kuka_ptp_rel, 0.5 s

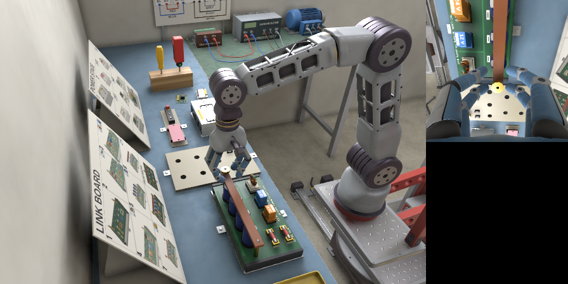R joints 4 12 95 4 74 -8, 811 -14 103, -1 7 -100, 100 6 -1, 31, tips 18 -23 147, 18 24 147, -18 24 146, -18 -24 147. Torso joints 148. Base. Camera 1037 591 715, -23 -75 -62, -96 29 0

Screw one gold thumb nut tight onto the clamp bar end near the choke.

PTP_REL {A1 -0.14, A2 -0.18, A3 0.23, A4 -3.08, A5 2.45, A6 -58.77}
GRIP(31.1)
